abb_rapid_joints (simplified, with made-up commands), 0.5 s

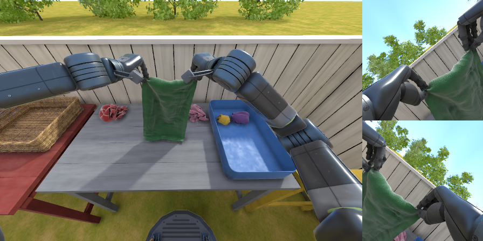R joints 74 27 -49 114 27 -82 48, 557 -53 1167, 55 15 -82, 79 22 57, 0, tips 15 40 124, 22 53 126, 3 51 125, -13 47 121, -28 49 109. L joints 112 54 -95 118 41 -52 70, 557 145 1164, 55 -15 -82, -79 23 -57, 2, tips 12 -35 124, 22 -51 126, 9 -52 127, -13 -47 121, -28 -49 109. Torso joints 293. Base. Head 0 43. Camera 95 1 1386, 70 0 -71, 0 -100 0
T_ROB_R: MoveAbsJ [74.1,27.2,-49.0,114.5,26.6,-81.6,47.8], v10, fine, tool0;
T_ROB_R: g_MoveTo 0.0;
T_ROB_R: Set_thumb [15.1,40.1,123.7];
T_ROB_R: Set_index [22.3,52.6,126.4];
T_ROB_R: Set_middle [2.5,50.7,125.5];
T_ROB_R: Set_ring [-12.7,47.1,121.2];
T_ROB_R: Set_little [-28.0,48.7,109.4];
T_ROB_L: MoveAbsJ [111.6,53.6,-95.3,117.7,41.4,-52.3,69.6], v10, fine, tool0;
T_ROB_L: g_MoveTo 1.8;
T_ROB_L: Set_thumb [12.2,-35.1,124.3];
T_ROB_L: Set_index [21.7,-51.5,126.0];
T_ROB_L: Set_middle [8.7,-52.1,127.1];
T_ROB_L: Set_ring [-12.7,-47.1,121.1];
T_ROB_L: Set_little [-27.8,-49.2,109.4];
Set_torso [293.5];
Set_base [0.0,0.0,0.0];
Set_head [0.0,43.0];

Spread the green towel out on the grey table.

T_ROB_R: MoveAbsJ [77.3,24.7,-48.2,109.7,27.1,-80.9,46.4], v80, fine, tool0;
T_ROB_R: Set_thumb [19.6,71.9,105.8];
T_ROB_R: Set_index [19.0,31.2,115.8];
T_ROB_R: Set_middle [4.8,40.7,119.7];
T_ROB_R: Set_ring [-12.7,47.4,121.1];
T_ROB_R: Set_little [-28.0,49.3,109.4];
T_ROB_L: MoveAbsJ [113.4,52.9,-93.8,112.9,45.4,-50.7,65.4], v80, fine, tool0;
T_ROB_L: g_MoveTo 0.0;
T_ROB_L: Set_thumb [19.6,-71.5,106.5];
T_ROB_L: Set_index [19.0,-28.2,114.6];
T_ROB_L: Set_middle [5.2,-38.7,119.8];
T_ROB_L: Set_little [-27.8,-49.7,109.3];
Set_base [0.0,-0.1,0.0];
